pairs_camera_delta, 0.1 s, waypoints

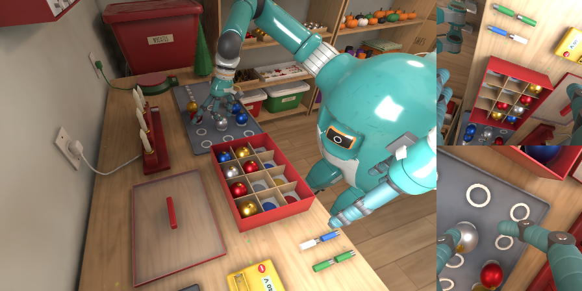R -3 -96 711, -15 79 60, -67 36 -65, 97, tips 0 -64 146, 12 -4 137, -12 104 128. L 248 87 350, -13 56 82, -80 43 -42, 126, tips 0 75 145, 12 -74 147, -12 -74 147. Base. Camera 534, -4 -72 -69

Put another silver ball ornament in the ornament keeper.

R: position x=-2 y=-18 z=+19 rotation rx=-1.9 ry=+1.0 rz=-0.5 grip=+1 thumb thumb_x=+0 thumb_y=-1 thumb_z=+0 index index_x=+0 index_y=+0 index_z=+0 middle middle_x=+0 middle_y=-1 middle_z=+0 | L: position x=+1 y=-1 z=+0 rotation rx=-0.1 ry=+0.0 rz=+0.0 | base forward=+0 left=+1 turn_left=+0.0
